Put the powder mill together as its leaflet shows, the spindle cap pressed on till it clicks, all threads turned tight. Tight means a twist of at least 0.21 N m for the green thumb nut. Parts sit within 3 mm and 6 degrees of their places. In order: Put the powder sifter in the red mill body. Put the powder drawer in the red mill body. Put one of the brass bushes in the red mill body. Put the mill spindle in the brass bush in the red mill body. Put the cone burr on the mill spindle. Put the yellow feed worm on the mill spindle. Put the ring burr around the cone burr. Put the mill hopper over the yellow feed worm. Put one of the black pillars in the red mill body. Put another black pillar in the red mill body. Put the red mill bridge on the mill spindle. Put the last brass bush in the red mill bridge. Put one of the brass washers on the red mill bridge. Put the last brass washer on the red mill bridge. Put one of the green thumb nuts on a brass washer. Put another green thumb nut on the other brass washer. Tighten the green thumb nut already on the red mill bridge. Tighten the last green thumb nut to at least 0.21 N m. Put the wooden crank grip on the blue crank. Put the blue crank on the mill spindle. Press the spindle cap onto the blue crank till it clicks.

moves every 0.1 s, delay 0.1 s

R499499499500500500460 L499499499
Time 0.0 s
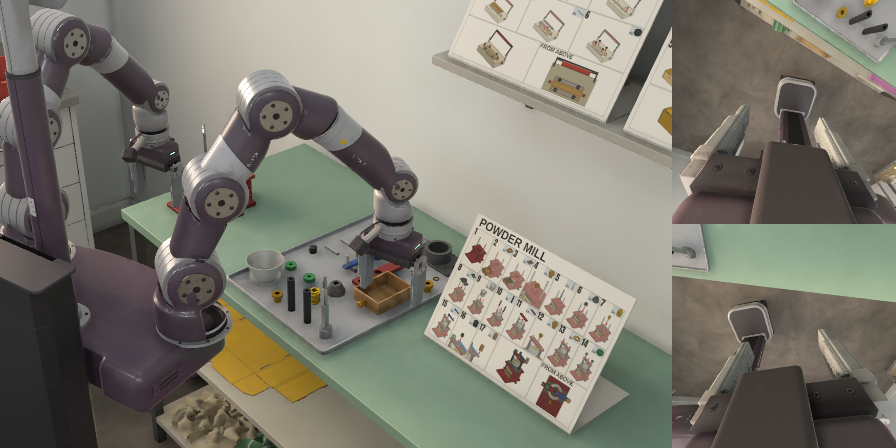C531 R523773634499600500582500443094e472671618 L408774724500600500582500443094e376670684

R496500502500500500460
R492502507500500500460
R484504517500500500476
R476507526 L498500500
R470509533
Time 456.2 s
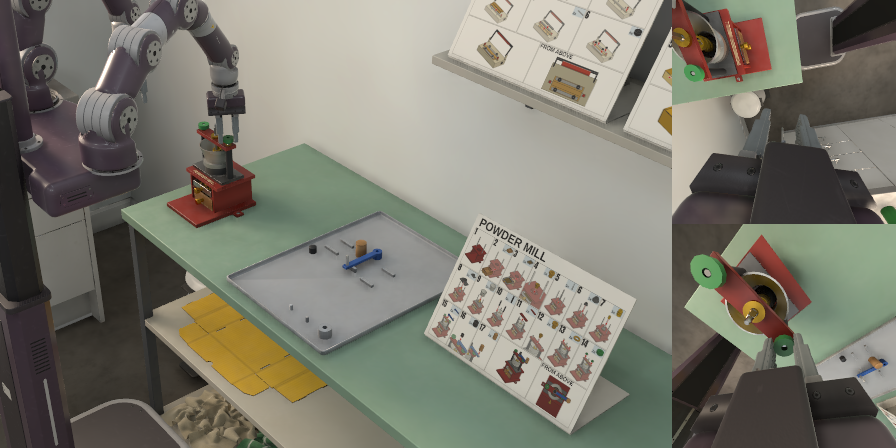C531 R431807854500600500600500495028e409701809 L371787870504599487405500469038e343672849

R500500498500553501500
R500500498500554501500
R500500498501554501500
R500500498501554500500
R500500498500554500500
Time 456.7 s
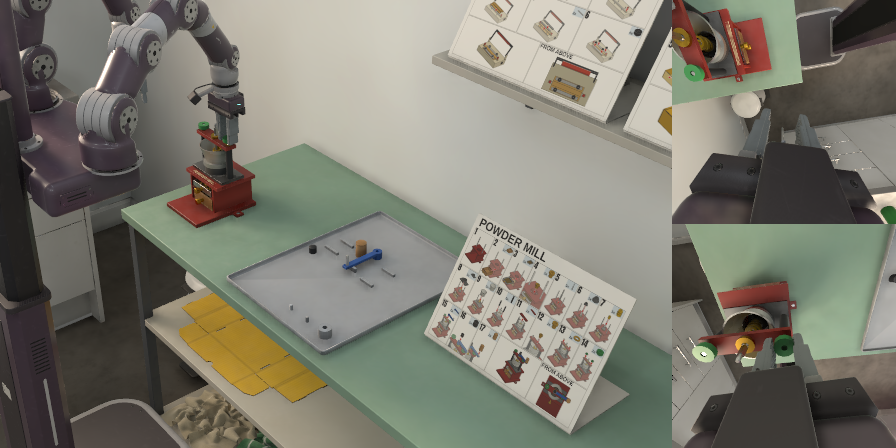C531 R431807854499600500559500419028e409701809 L371787870504599487405500469038e343672849

R500500499501554501500
R500500499501554501500
R500500498500554500500
R500500498500554500500
R500500498500554500500
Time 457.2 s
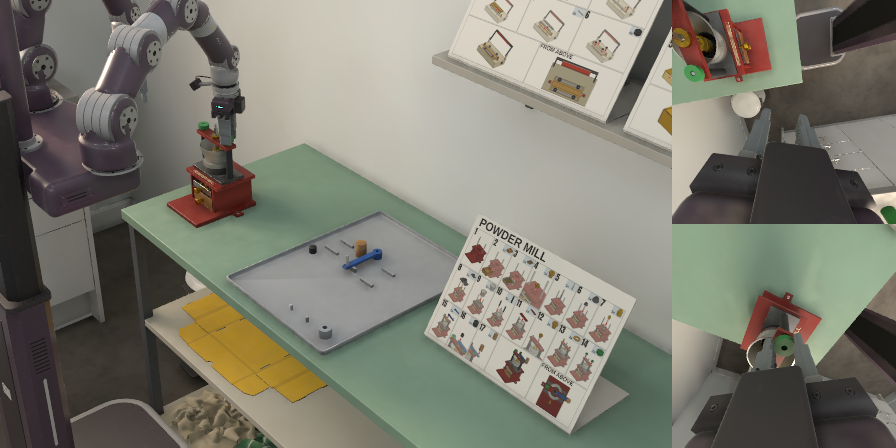C531 R431807854499600500464500407028e409701809 L371787870504599487405500469038e343672849

R500500498500554500500
R500500498501553500500
R500500498501553500500
R500500498500545501500
R500499498500534501500
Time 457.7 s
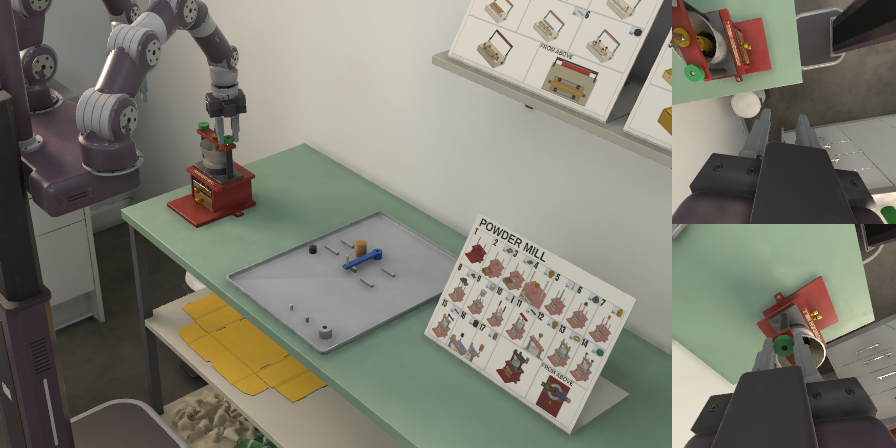C531 R431807854500600501401500487028e409701809 L371787870504599487405500469038e343672849

R500499498500520500500
R500499498500507500500
hold
hold
R500499498500500500510
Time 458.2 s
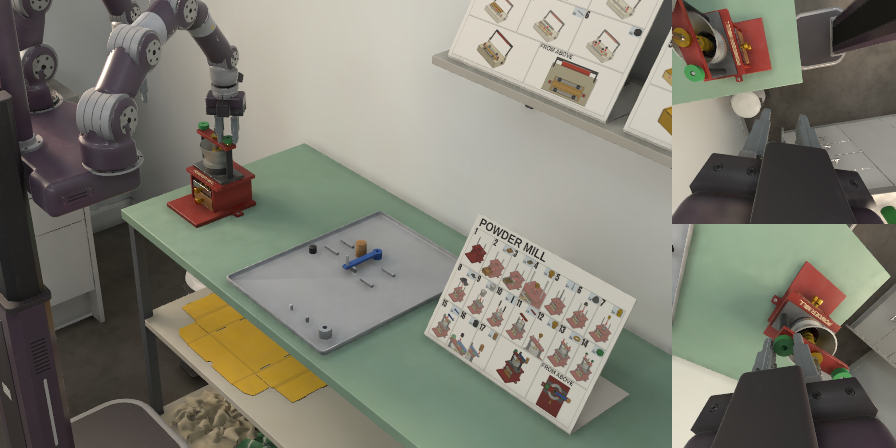C531 R431807854500600501401500511028e409701809 L371787870504599487405500469038e343672849

hold
R500499499
hold
R499499499500492500500
R499499499500479500500
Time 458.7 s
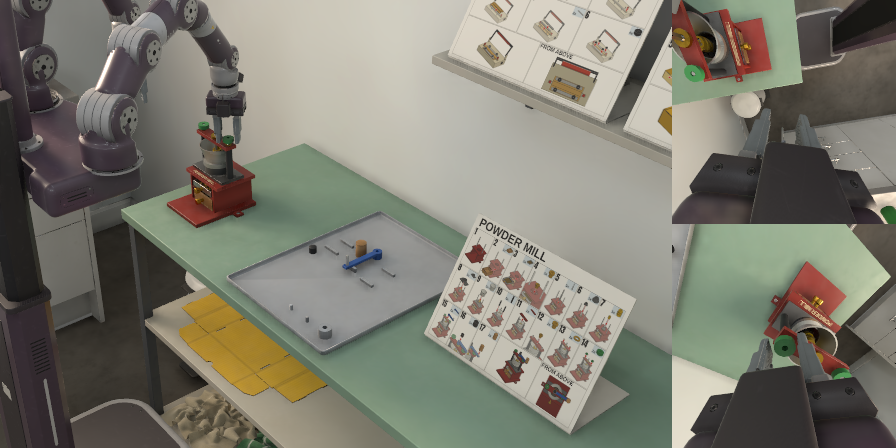C531 R431807854500600500401500511038e409701809 L371787870504599487405500469038e343672849

R500499499500464500500
R500499499500451500500
R500499498500445500500
R500499498500443500500
R500499499500443499500
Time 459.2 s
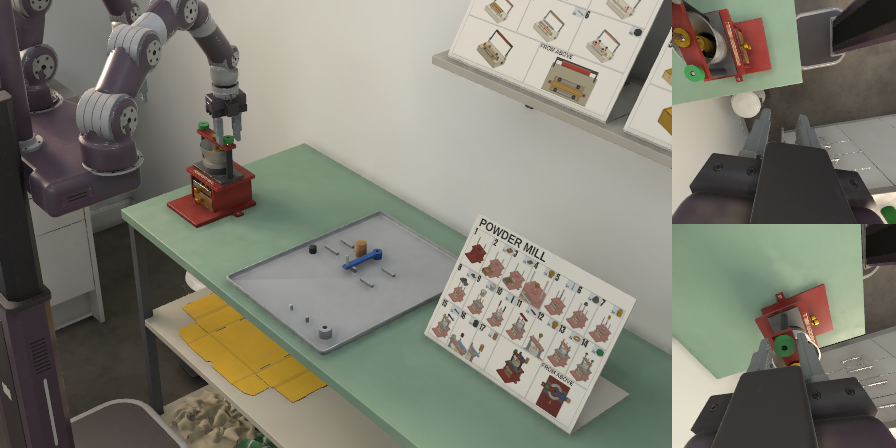C531 R431807854500600500423500436038e409701809 L371787870504599487405500469038e343672849

R499499499500443499500
R499499499500443500500
R500499499500443500500
R500499499500442500500
R500499498500442499500
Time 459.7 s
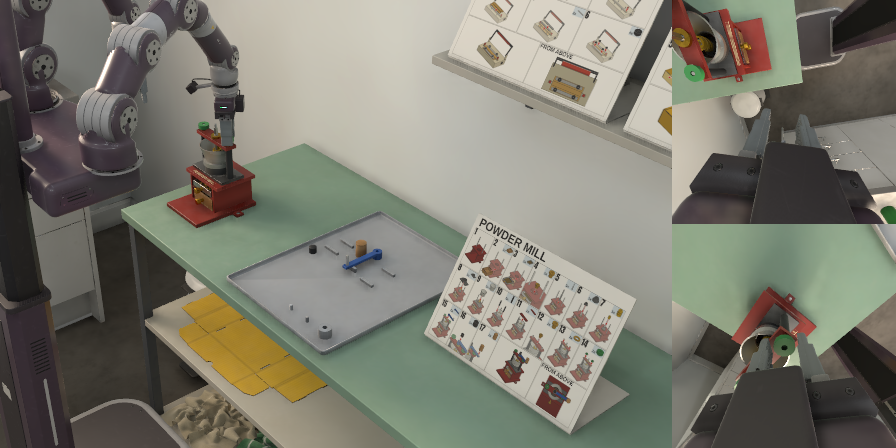C531 R431807854500600500518500402038e409701809 L371787870504599487405500469038e343672849

R500499498500443499500
R500499499500443500500
R500499499500442500500
R499499498500443499500
R499499498500442499500
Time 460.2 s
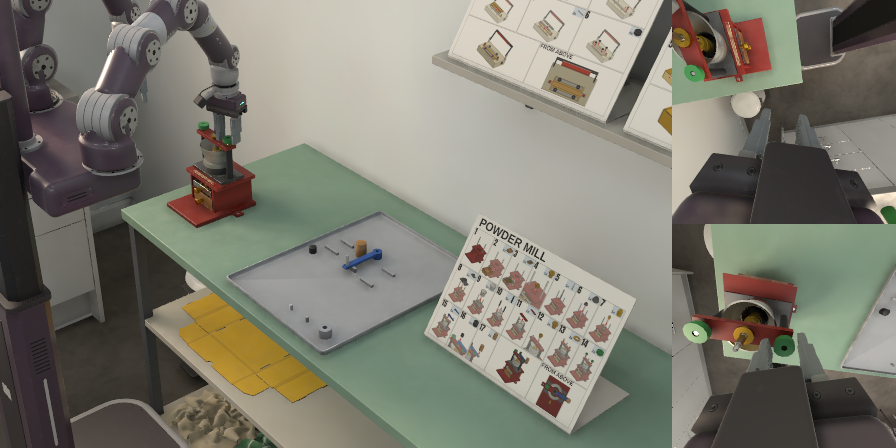C531 R431807854500600500595500468038e409701809 L371787870504599487405500469038e343672849

R500499499500443500500
R500499499500442500500
R500499499500443499500
R499499498500442499500
R499499498500443499500
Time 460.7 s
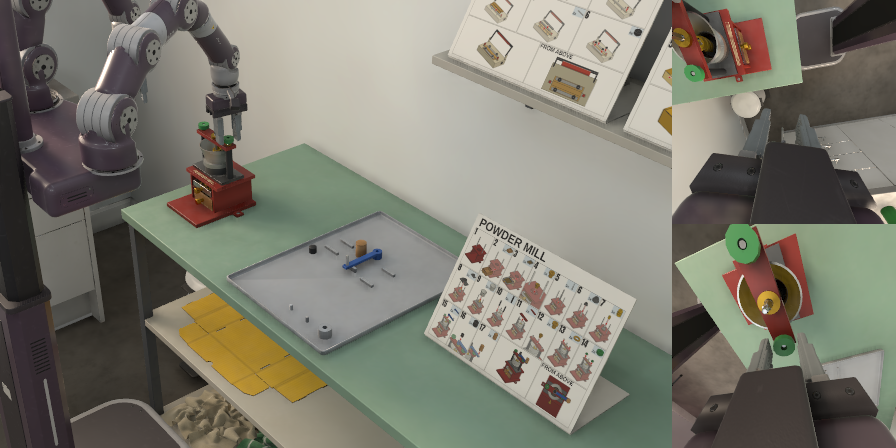C531 R431807854500600500574500567038e409701809 L371787870504599487405500469038e343672849

R500499499500442499500
R500499499500442500500
R500499499500443500500
R500499498500443500500
R500499499500448499500
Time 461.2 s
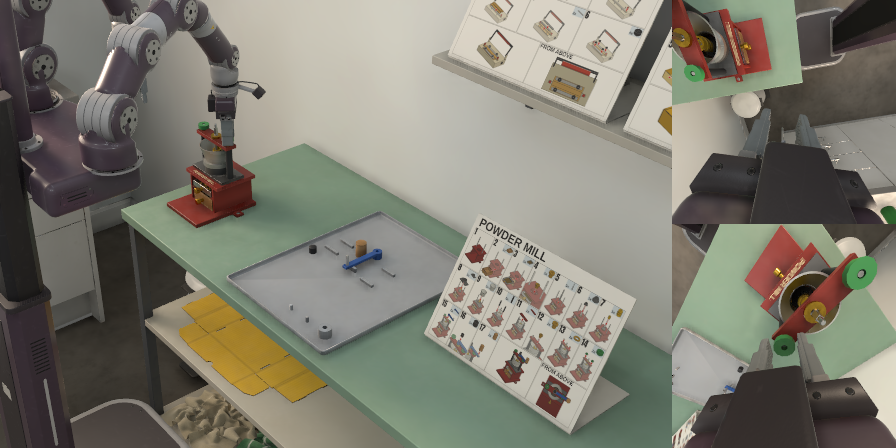C531 R431807854500600500478500597038e409702809 L371787870504599487405500469038e343672849

R500499499501456499500
R499499499501470500462
R499499498500487500500
hold
hold
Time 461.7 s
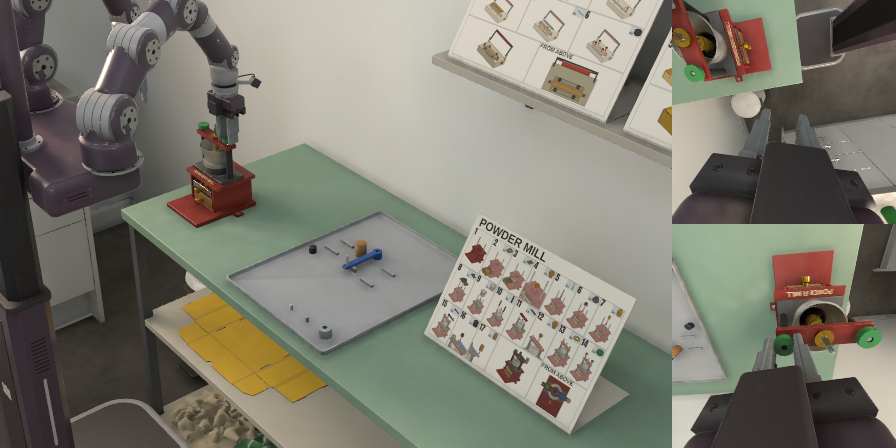C531 R431807854500600500429500571027e409701809 L371787870504599487405500469038e343672849

hold
hold
R500499498500514500500
R500499498500530500500
R500499498500544501500
R500499498500553501500
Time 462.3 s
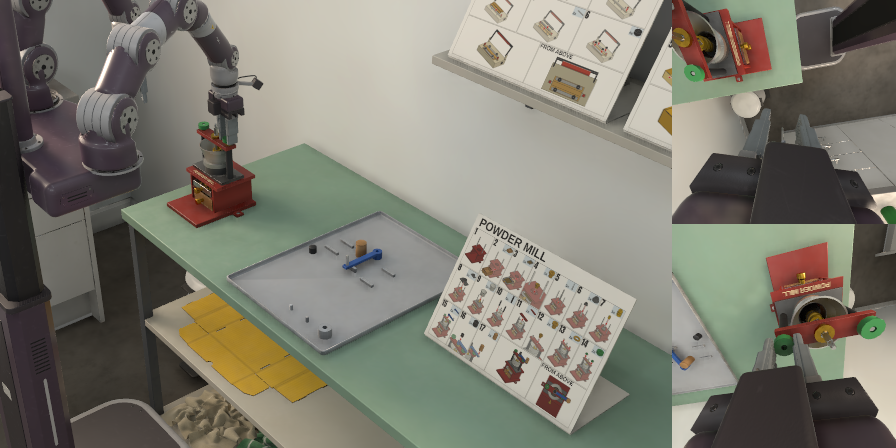C531 R431807854500600500453500588027e409701809 L371787870504599487405500469038e343672849

R499499498500556500500
R499499499500558500500
R499499499500557501500
R500499499500558501500
R500499499500558501500
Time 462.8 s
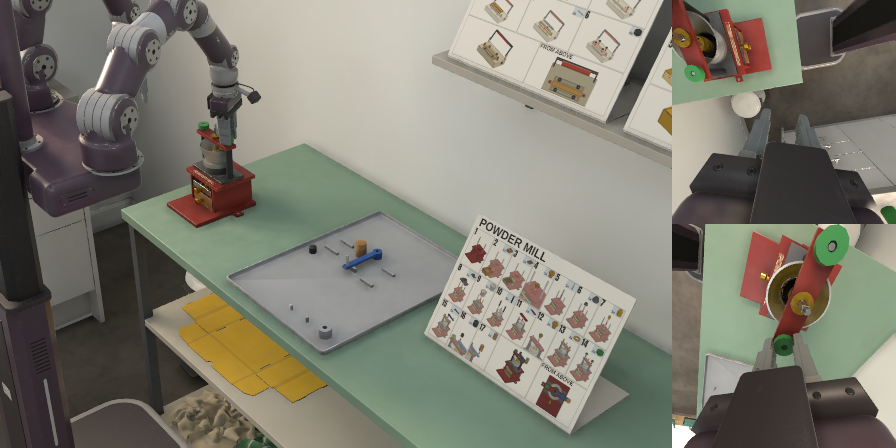C531 R431807854500600500542500591027e409702809 L371787870504599487405500469038e343672849

R500499499501558500500
R500500499501557500500
R500500499501558501500
R500500499501557501500
R500500499501557501500
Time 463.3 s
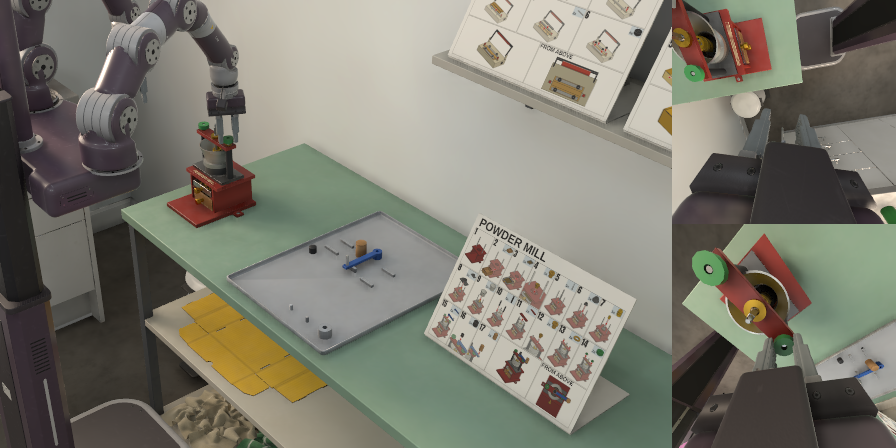C531 R431807854500600500600500496027e409702809 L371787870504599487405500469038e343672849

R500499499501558501500
R500499499501559501500
R500499499501557501500
R500499499501557500500
R500499499501557500500
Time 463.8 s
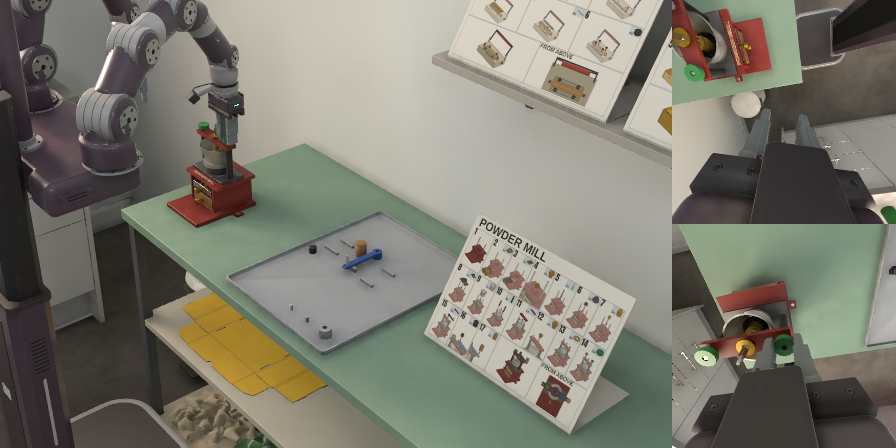C531 R431807854500600499545499411027e409702809 L371787870504599487405500469038e343672849

R500499499501558500500
R500499499501557500500
R500499499501558500500
R500499499501558500500
R500500498501557500500
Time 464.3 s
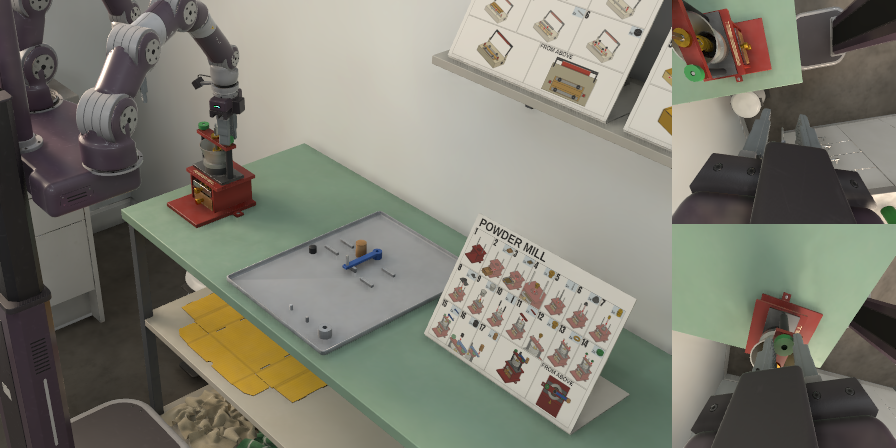C531 R431807854500600499444499417027e409702809 L371787870504599487405500469038e343672849

R500500498501558500500
R500500498500556500500
R500499498500549500500
R500499498500537500500
R500499498500521500500
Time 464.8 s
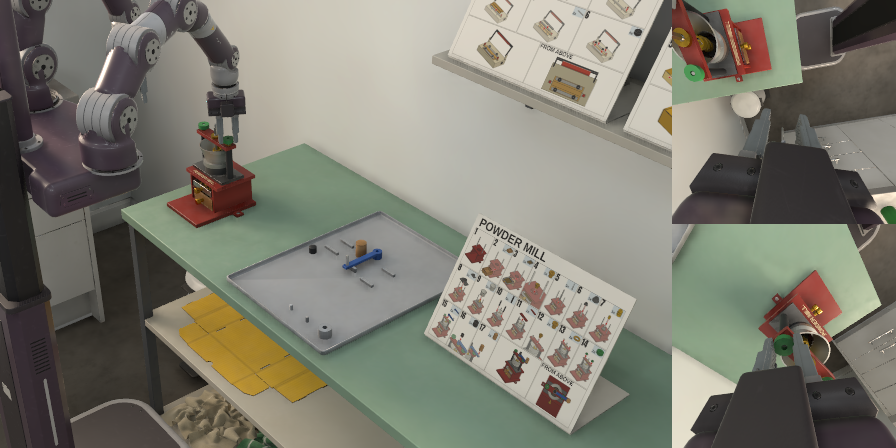C531 R431807854500600500400500494027e409702809 L371787870504599487405500469038e343672849

hold
hold
hold
R500499498500500500511
hold
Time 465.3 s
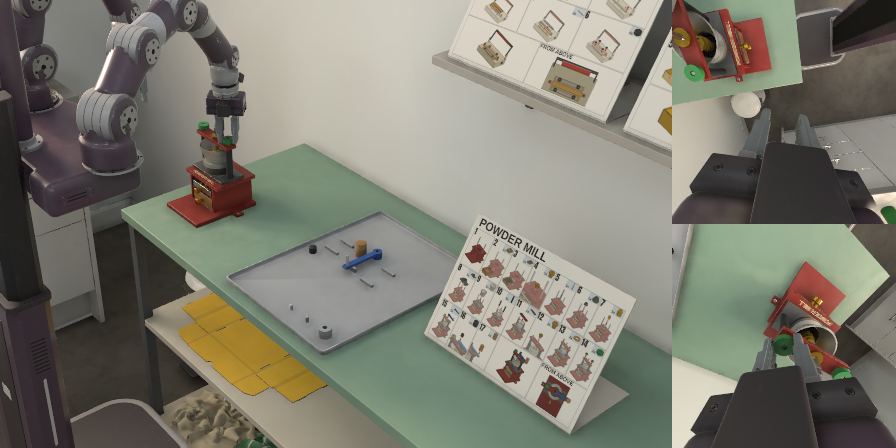C531 R431807854500600500401500512027e409702809 L371787870504599487405500469038e343672849

hold
hold
R499499499500492500500
R499499499500478500500
R500500499500464499500
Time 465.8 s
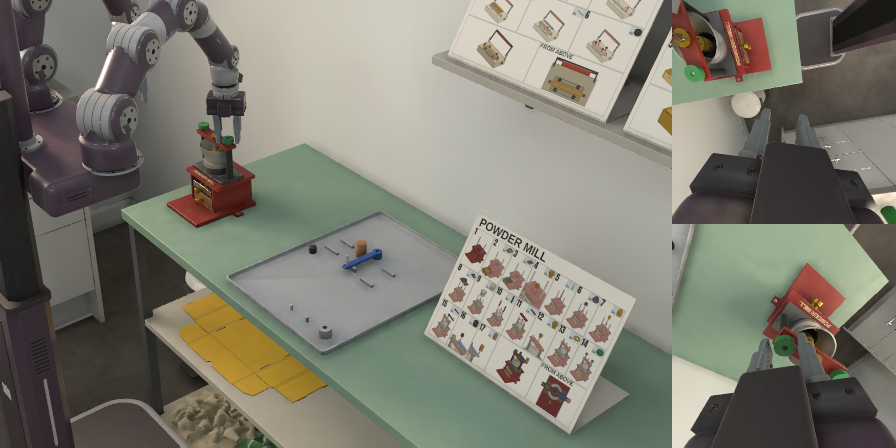C531 R431807854500600500400500504038e409702809 L371787870504599487405500469038e343672849

R500500499500452499500
R500499499500445500500
R500499498500443500500
R500499498500442500500
R499499498500442500500
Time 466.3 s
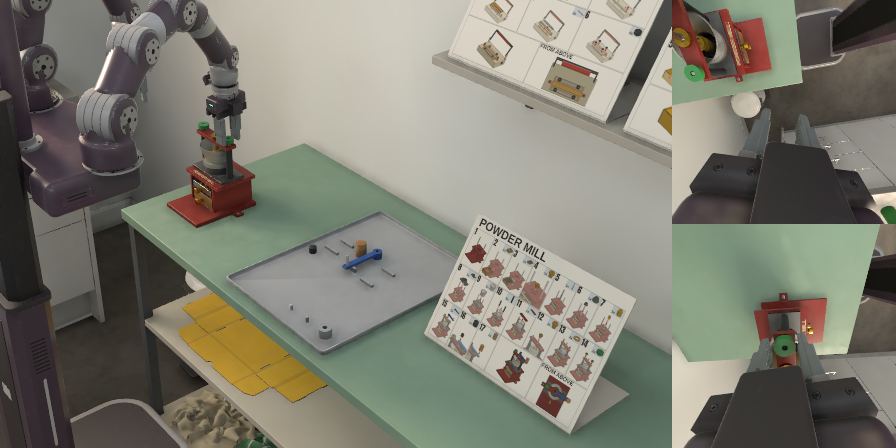C531 R431808854500600500437500422038e409702809 L371787870504599487405500469038e343672849

R499499499500443500500
R500499499500443500500
R500499499500442500500
R500499498500443500500e502498503 Le501501500
R500499498500443500500
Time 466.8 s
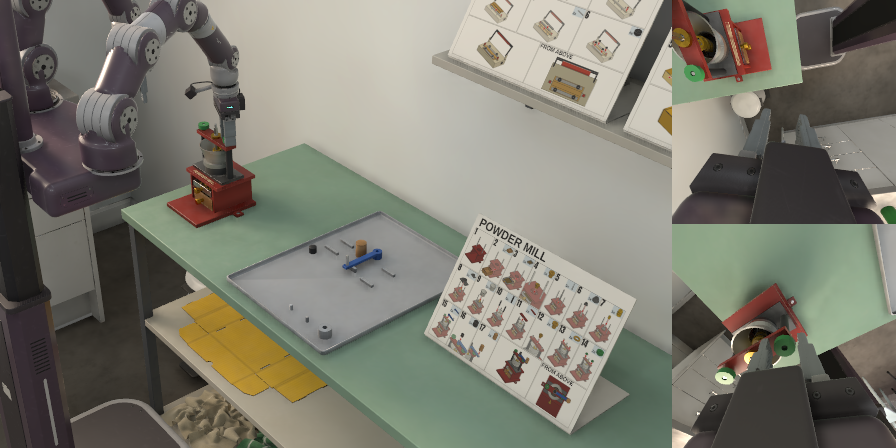C531 R431808854500600500548500412038e409702809 L371787870504599487405500469038e343672848

R500499499500443499500
R499500499500443499500
R499499499500442500500
R500499499500442500500
R500499498500443499500
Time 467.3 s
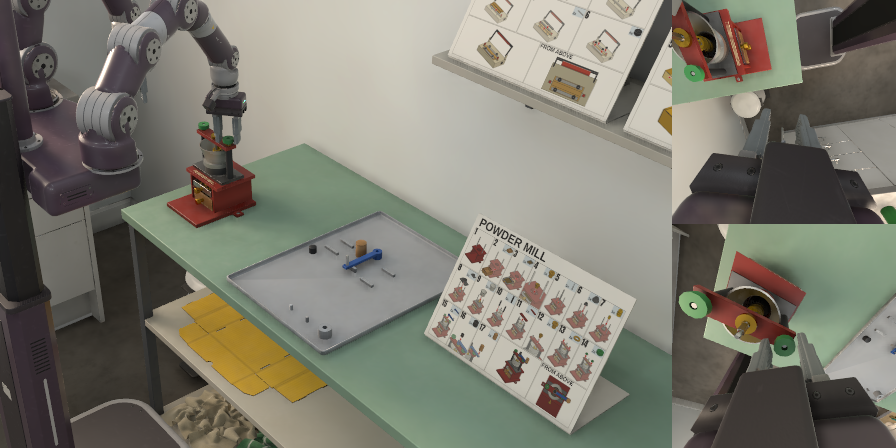C531 R431808854500600500600500499038e409701809 L371787870504599487405500469038e343672848

R500499498500442499500
R499499499500442500500
R500499499500443500500
R500499499500443499500
R500499499500443499500
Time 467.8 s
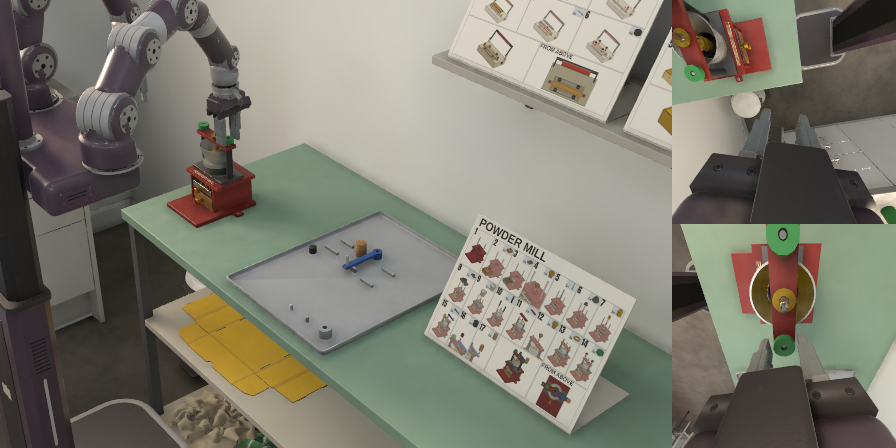C531 R431808854500600500550500587038e409702809 L371787870504599487405500469038e343672848

R499499499500442500500
R499499498500443500500
R500499498500443500500
R500499499500448500500
R500499499501457500500
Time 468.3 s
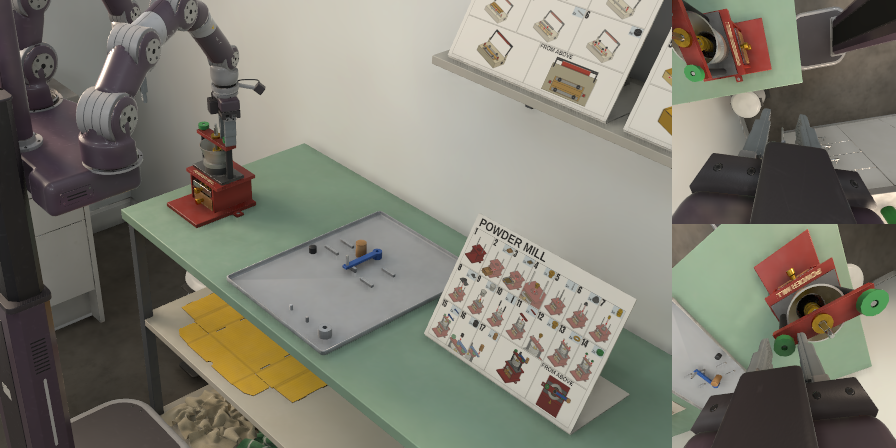C531 R431808854500600499450500587038e409702809 L371787870504599487405500469038e343672848

R500499499501471500462
R500499498500487500500
hold
hold
hold
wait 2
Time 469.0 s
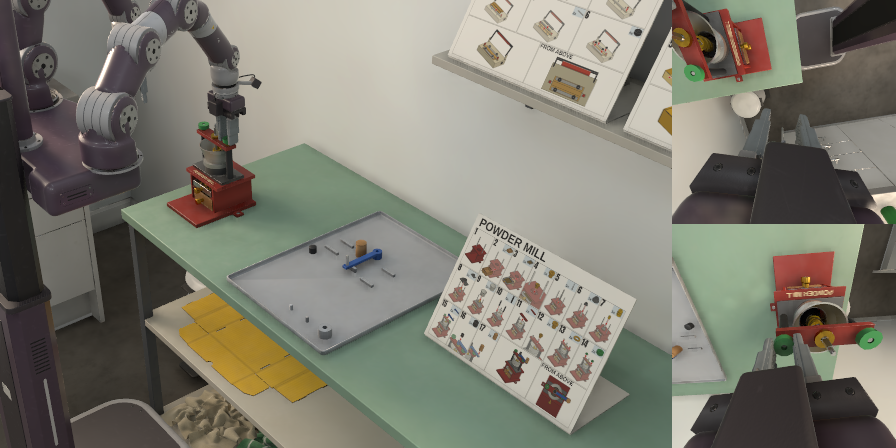C531 R431808854499600500429500571027e409702809 L371787870504599487405500469038e343672848

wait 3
R500499497500514499500
R500499497500530499500
R500499497500544500500
R500499497500553500500
R500499498500557500500
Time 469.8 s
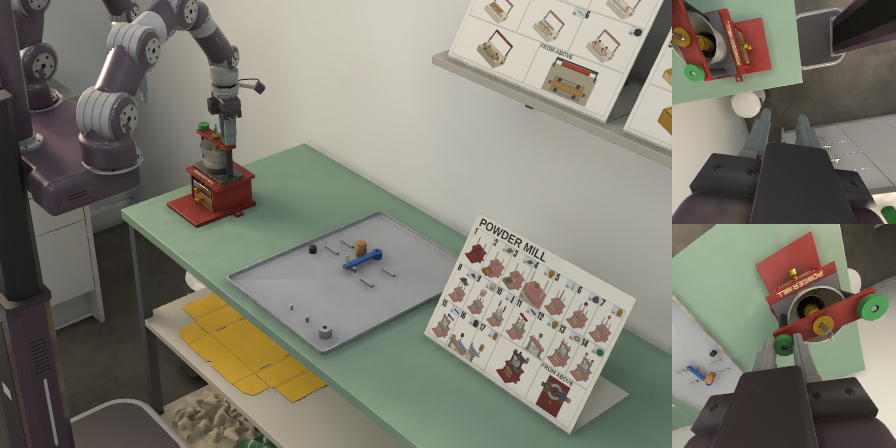C531 R431808854500600500480500598027e409701809 L371787870504599487405500469038e343672848

R500499498500558500500
R500499498500557500500
R500499498500558501500
R500499498500558501500
R500499498500558500500
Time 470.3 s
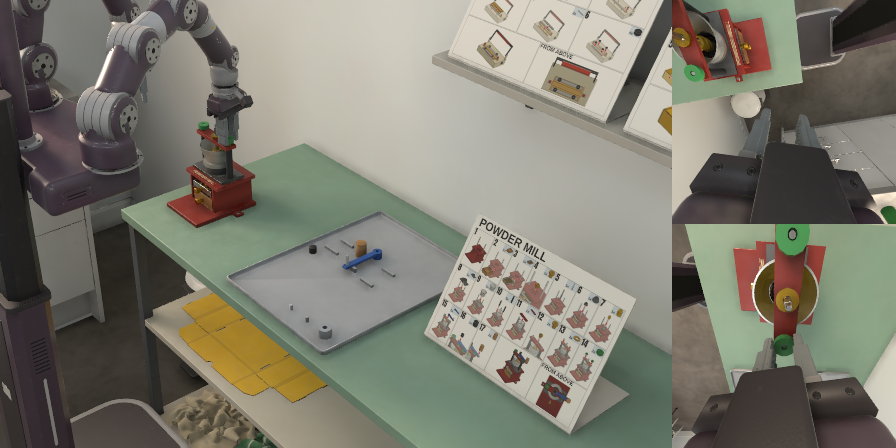C531 R431808854500600500569500572027e409701809 L371787870504599487405500469038e343672848

R500499498500558500500
R500499498500558500500
R500499498501558500500
R500499498501558500500
R500499498501558501500
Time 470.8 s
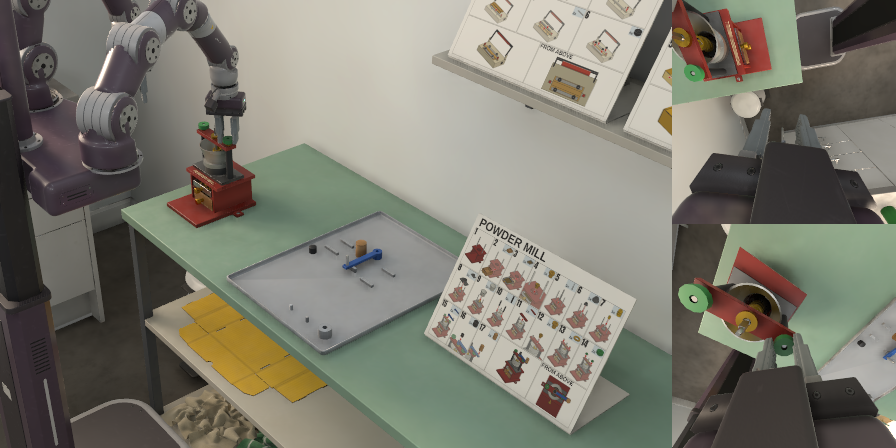C531 R431808854500600500597500475027e409702809 L371787870504599487405500469038e343672848

R500499498501558501500
R500499498500558500500
R500499498500557501500
R500499498501557501500
R500499498501557500500
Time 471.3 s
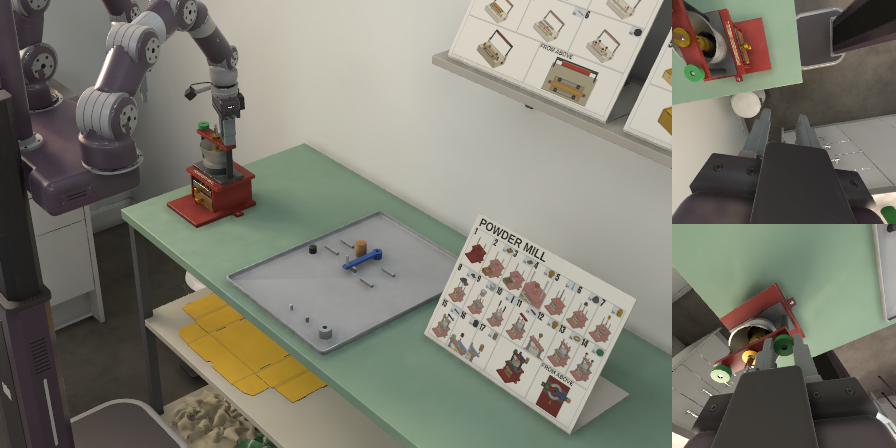C531 R431808854500600499514499401027e409702809 L371787870504599487405500469038e343672848

R500499498501557500500
R500499498501558500500
R501499498501557500500
R501499498501558500500
R501499498501557500500
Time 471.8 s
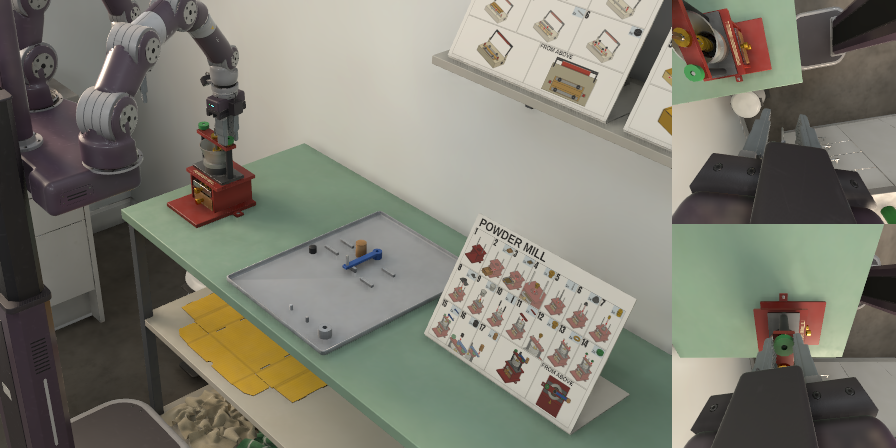C531 R431808854500600499427499431027e409702809 L371787870504599487405500469038e343672848

R500499498501556500500
R500499498501548500500
R500499497501537499500
R500499497501521499500
R500499497500508499500
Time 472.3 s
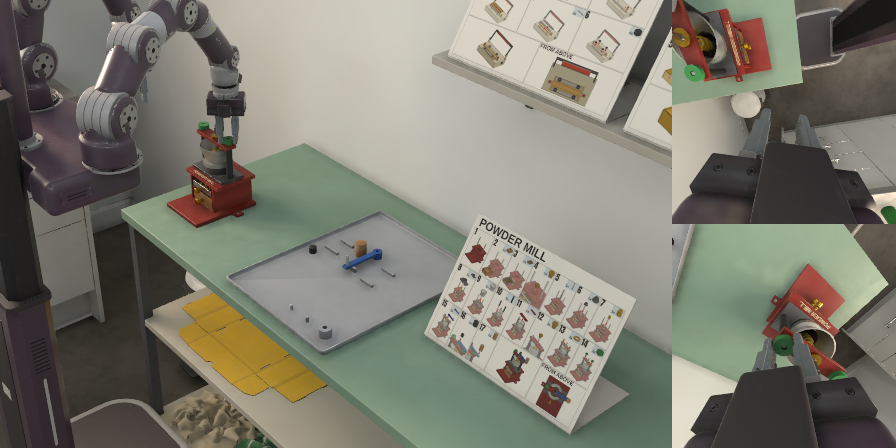C531 R431808854500600500400500510027e409702809 L371787870504599487405500469038e343672848

hold
hold
R500499498500500500500
hold
hold
hold
R500499498500500500500
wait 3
R500499498500500500511
hold
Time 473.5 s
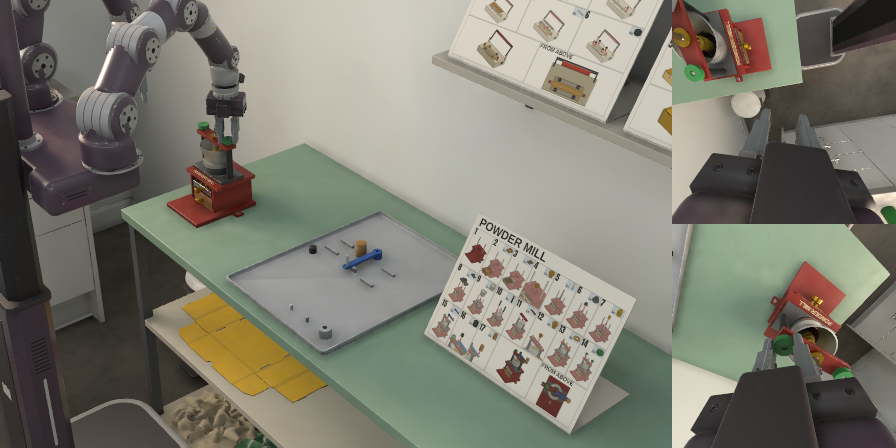C531 R431808854499600500401499514027e409702809 L371787870504599487405500469038e343672848

hold
R500499499500490499500
R499499499500476499500
R499499498500462500500
R499499498500450500500
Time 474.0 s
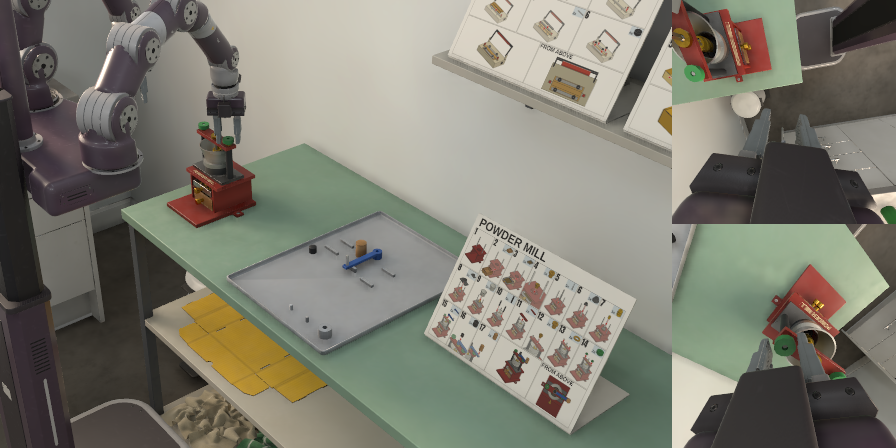C531 R431808854500600500400500491038e409702809 L371787870504599487405500469038e343672848

R500499498500444500500
R500499498500442500500
R500500498500442500500
R500500499500443500500
R500499499500443500500
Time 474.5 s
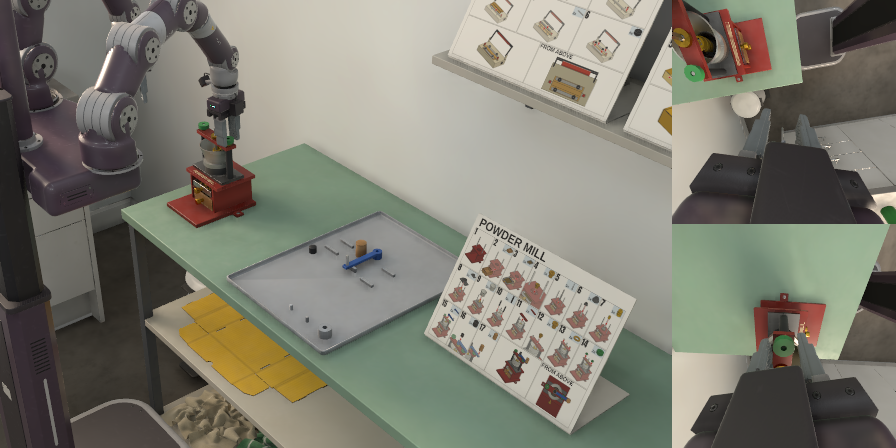C531 R431808854500600500448500415038e409702809 L371787870504599487405500469038e343672848

R500499499500442500500
R499499499500443500500
R499499499500442500500
R500499499500443499500
R500499498500443499500
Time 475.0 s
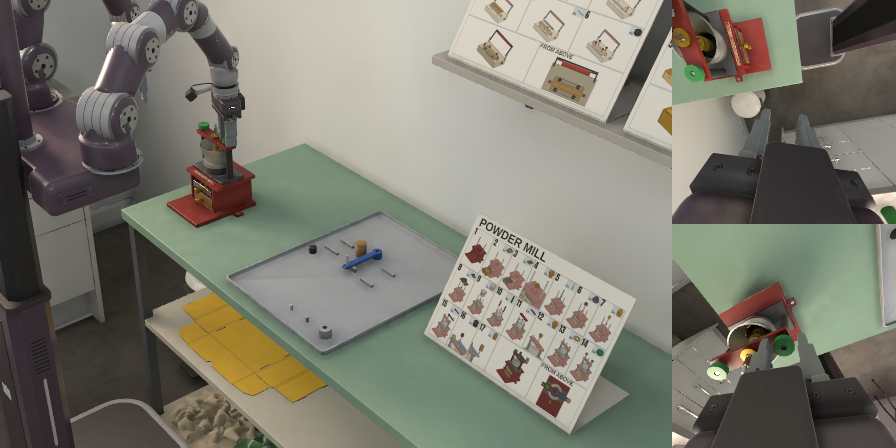C531 R431808854500600500549500413038e409702809 L371787870504599487405500469038e343672848

R499499498500443500500
R500499499500442500500
R500499499500443500500
R500499499500443499500
R500499499500442499500
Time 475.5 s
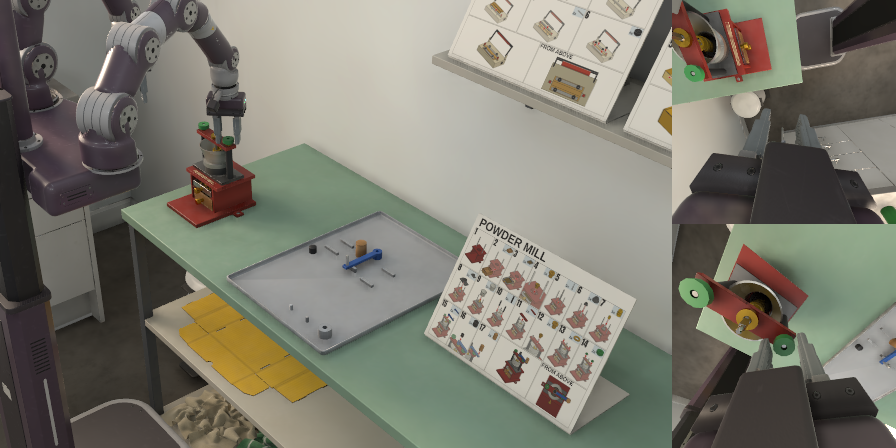C531 R431808854500600500600500500038e409702809 L371787870504599487405500469038e343672848

R499499498500441499500
R499499498500443500500
R500499499500443500500
R500499499500443499500
R500499499500442499500
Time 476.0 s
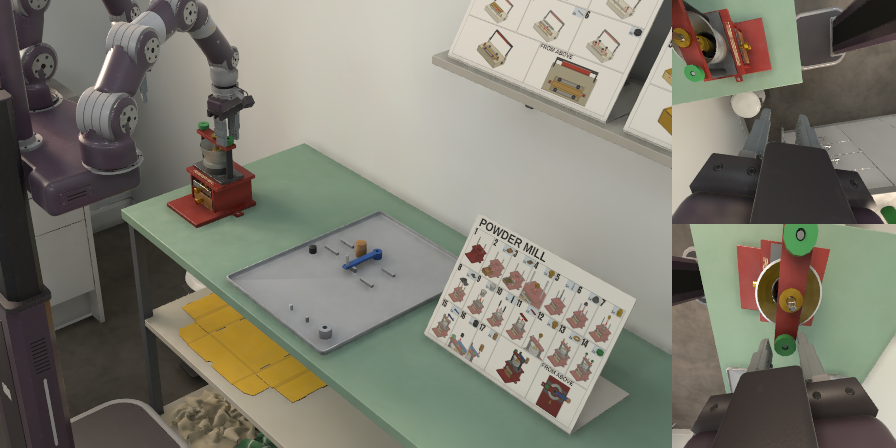C531 R431808854500600500538500593038e409702809 L371787870504599487405500469038e343672848

R500499498500443500500
R500499498500442500500
R499499499500448500500
R499499499500458500462
R500499499500473500500
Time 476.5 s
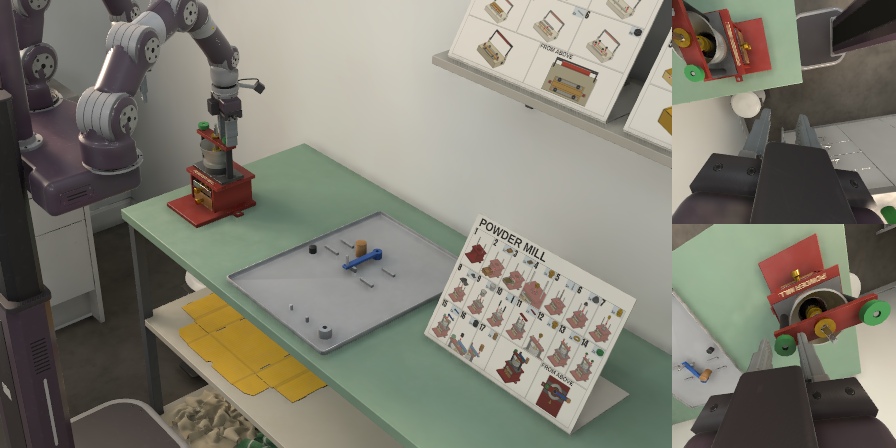C531 R431808854500600500442500582036e409702809 L371787870504599487405500469038e343672848

R500500498500488500500
hold
hold
hold
R500500498500514500500
R500500498501530500500
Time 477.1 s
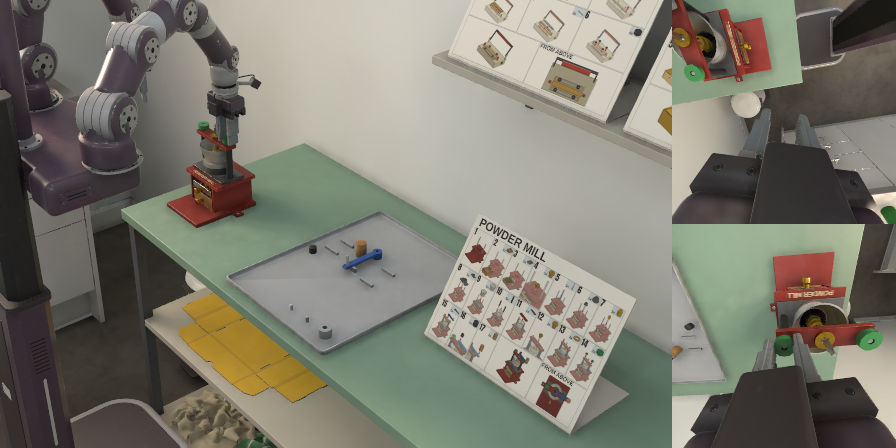C531 R431808854500600500431500572027e409702809 L371787870504599487405500469038e343672849

R500500498501544500500
R500500498500552500500
R500500498500557500500
R500500498500558500500
R500500498500558501500
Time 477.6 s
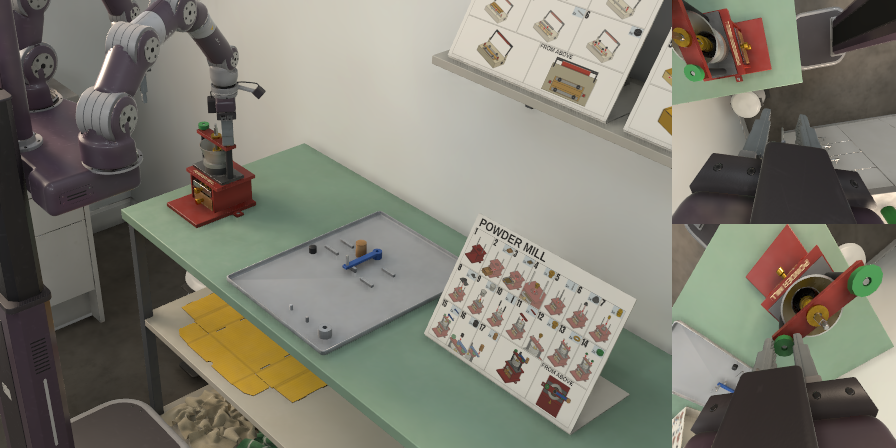C531 R431808854500600500501500600027e409702809 L371787870504599487405500469038e343672848

R500500498501557501500
R500500498501558500500
R500500498501557500500
R500500498501557500500
R500500498501557500500
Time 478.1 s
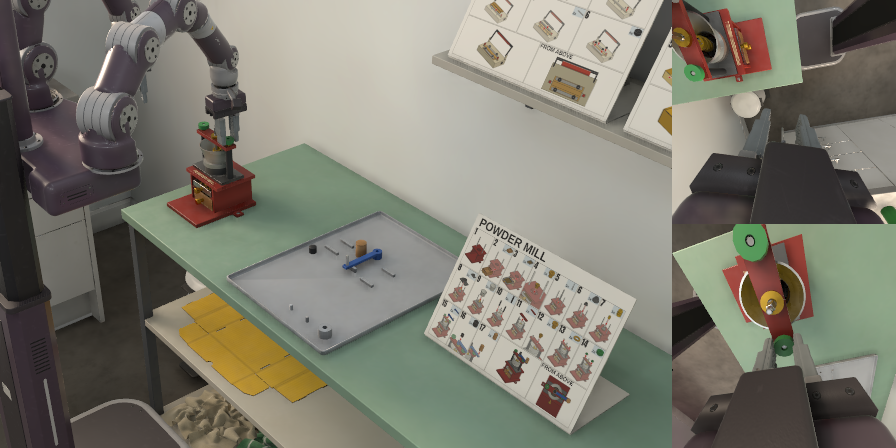C531 R431808854500600500588500547027e409702809 L371787870504599487405500469038e343672848

R500500498501557500500
R500500498501558500500
R500500497501558500500
R500500497501557500500
R500500497501557501500
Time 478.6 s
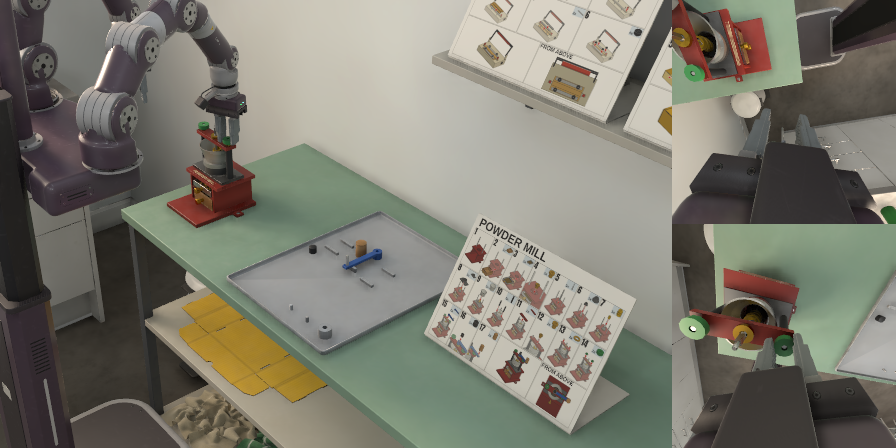C531 R431808854501600500578500437027e409702809 L371787870504599487405500469038e343672848

R500500498501558501500
R500500498501558501500
R499500498501558501500
R499500498501558501500
R499500498501558501500
